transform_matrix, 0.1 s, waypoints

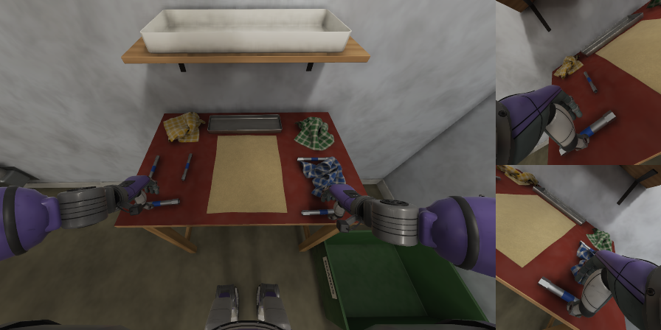R 298 -260 54, 0 0 -100, 100 3 0, 42, tips 15 18 124, 21 74 125, 4 76 125, -12 77 122. L 327 316 58, 0 0 -100, -100 -6 0, 37, tips 16 -22 124, 21 -72 125, 4 -75 125, -12 -77 122. Base. Head 0 54. Camera 98 0 568, 58 0 -81, 0 -100 0
right matrix: -0.030 1.000 0.000 0.298 1.000 0.030 0.002 -0.260 0.002 0.000 -1.000 0.054; gripper: 0.042; thumb: 0.015 0.018 0.124; index: 0.021 0.074 0.125; middle: 0.004 0.076 0.125; ring: -0.012 0.077 0.122
left matrix: 0.059 -0.998 -0.001 0.327 -0.998 -0.059 -0.001 0.316 0.001 0.001 -1.000 0.058; gripper: 0.037; thumb: 0.016 -0.022 0.124; index: 0.021 -0.072 0.125; middle: 0.004 -0.075 0.125; ring: -0.012 -0.077 0.122
base: 0.000 0.000 0.000
head: -0.001 0.949

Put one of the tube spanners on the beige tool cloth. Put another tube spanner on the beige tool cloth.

right matrix: -0.016 1.000 0.000 0.297 1.000 0.016 0.003 -0.259 0.003 0.000 -1.000 0.050; gripper: 0.039; thumb: 0.015 0.020 0.124; middle: 0.004 0.075 0.125
left matrix: 0.061 -0.998 0.000 0.328 -0.998 -0.061 -0.002 0.314 0.002 0.001 -1.000 0.052; gripper: 0.043; thumb: 0.015 -0.018 0.124; index: 0.021 -0.075 0.125; middle: 0.004 -0.076 0.125
head: -0.012 0.931
